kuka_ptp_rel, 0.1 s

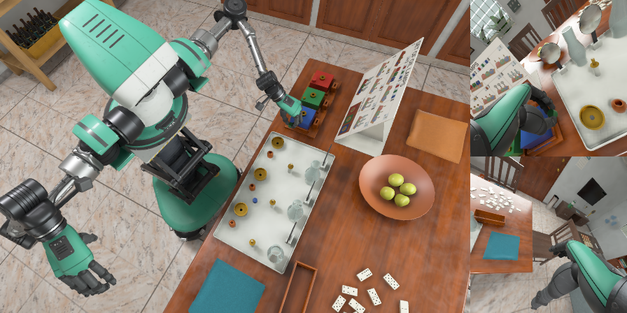R joints 105 82 -39 110 -99 115 -142, 397 -418 435, 0 0 -100, 94 -34 0, 96, tips 15 -12 123, 21 106 124, 4 106 125, -13 107 122, -28 104 102. L joints 82 100 -85 136 46 -53 62, 439 350 94, 7 1 -100, -98 -16 -7, 10, tips 16 -34 125, 24 -60 125, 7 -58 126, -10 -42 56, -22 -41 51. Torso joints 183. Base. Camera 755 -260 1092, -36 31 -88, 78 62 -10

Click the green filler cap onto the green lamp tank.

L: PTP_REL {A1 -0.97, A2 3.01, A3 1.24, A4 -1.45, A5 3.43, A6 2.62, A7 -4.13}
L: GRIP(0.0)
L: SET_thumb({thumb_x -0.8, thumb_y 1.0, thumb_z 0.6})
